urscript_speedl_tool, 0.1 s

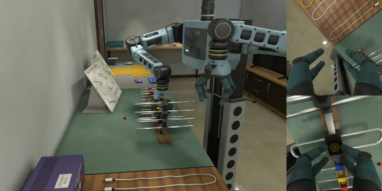R 90 490 1120, 0 100 -1, -99 0 11, 28, tips 19 -22 131, 19 22 131, -19 23 131, -19 -22 131. L 232 268 738, 0 100 0, -82 0 57, 50, tips 19 33 131, 19 -33 131, -19 -33 131, -19 33 131. Base. Camera 579, 0 33 94, 100 1 0

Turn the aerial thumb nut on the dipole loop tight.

speedl(in_tool([0.003, 0.038, 0.000, 0.02, 0.01, -2.09]), a=5) # right
rq_move(190) # right
set_thumb([0.000, 0.000, 0.000]) # right
set_index([0.000, 0.000, 0.000]) # right
set_middle([0.000, 0.000, 0.000]) # right
set_ring([0.000, 0.000, 0.000]) # right
speedl(in_tool([0.000, 0.000, 0.000, 0.00, 0.00, 0.00]), a=5) # left
rq_move(142) # left
set_thumb([0.000, 0.000, 0.000]) # left
set_index([0.000, 0.000, 0.000]) # left
set_middle([0.000, 0.000, 0.000]) # left
set_ring([0.000, 0.000, 0.000]) # left
set_base([0.000, 0.000, 0.00])
